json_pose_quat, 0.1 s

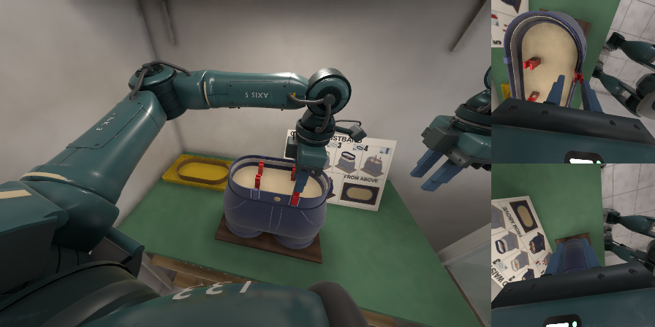R 498 -210 357, -1 0 -100, -98 -22 1, 32. L 414 36 320, 0 0 -100, -98 -21 0, 32. Base. Head 25 40. Camera 106 36 610, 69 32 -64, 42 -91 0
{"right": {"position": [0.498, -0.210, 0.357], "rotation": [0.003, 0.780, -0.625, -0.007], "gripper": 0.032}, "left": {"position": [0.414, 0.036, 0.320], "rotation": [0.002, -0.779, 0.627, 0.000], "gripper": 0.032}, "base": [0.000, 0.000, 0.000], "head": [0.436, 0.699]}

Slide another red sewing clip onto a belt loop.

{"left": {"position": [0.449, 0.043, 0.316]}, "head": [0.433, 0.699]}
